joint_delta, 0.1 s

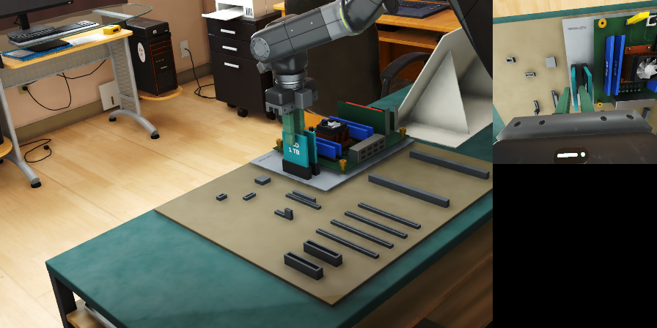R joints -11 50 61 0 69 11, 681 51 108, 0 0 -100, -1 -100 0, 17. Torso joints 475. Base. Camera -230 970 670, 69 -58 -43, -68 -73 -10

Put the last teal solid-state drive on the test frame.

R500499498500503500500 B500500500
